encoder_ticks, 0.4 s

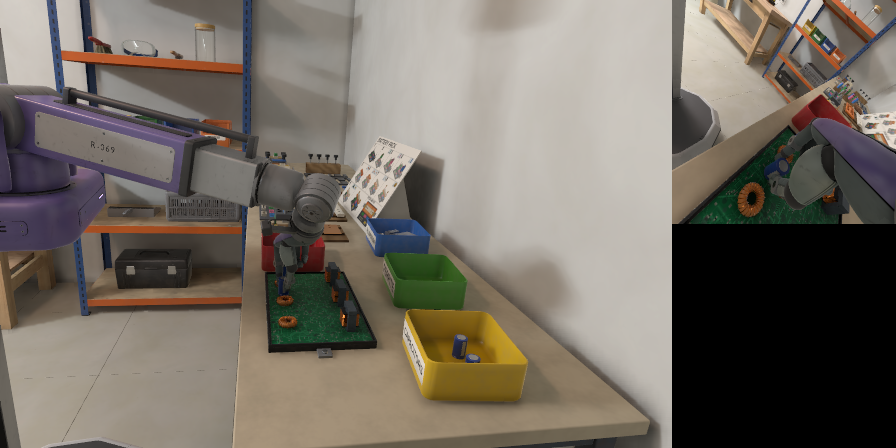R joints 25 80 91 31 -101 -123, 528 -134 41, 0 0 -100, -15 99 0, 1, tips 16 33 122, 22 62 123, 6 35 84, -8 31 76, -18 32 68. Torso joints 687. Base. Camera 372 -958 417, 28 92 -28, 96 -28 6
2337,2963,91,2396,894,645,1,16,33,122,22,62,123,6,35,84,-8,31,76,-18,32,68,687,0,0,2048

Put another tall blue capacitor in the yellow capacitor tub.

2338,2970,90,2396,887,648,0,20,67,103,23,27,107,7,32,78,-8,29,71,-16,30,61,687,0,0,2048
